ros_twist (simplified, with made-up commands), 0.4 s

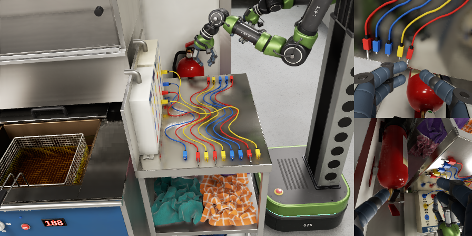R 345 -209 142, 62 29 -73, -42 91 0, 71, tips 0 -45 145, 12 44 147, -12 44 147. L 519 -27 108, -3 -16 -99, 99 10 -5, 19, tips 0 19 145, 12 -18 146, -12 -18 146. Base. Camera 580 1410 878, 6 -80 -60, -100 0 -9

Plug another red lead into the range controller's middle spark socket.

right_twist: {linear: {x: -0.001, y: 0.000, z: 0.000}, angular: {x: 0.00, y: 0.00, z: 0.00}}
right_gripper: {position: 0.072}
right_thumb: {thumb_x: 0.000, thumb_y: 0.000, thumb_z: 0.000}
right_index: {index_x: 0.000, index_y: 0.000, index_z: 0.000}
right_middle: {middle_x: 0.000, middle_y: 0.000, middle_z: 0.000}
left_twist: {linear: {x: -0.014, y: -0.004, z: -0.063}, angular: {x: 0.01, y: -0.01, z: -0.14}}
left_gripper: {position: 0.019}
left_thumb: {thumb_x: 0.000, thumb_y: 0.000, thumb_z: 0.000}
left_index: {index_x: 0.000, index_y: 0.000, index_z: 0.000}
left_middle: {middle_x: 0.000, middle_y: 0.000, middle_z: 0.000}
cmd_vel: {linear: {x: 0.000, y: 0.000}, angular: {z: 0.000}}
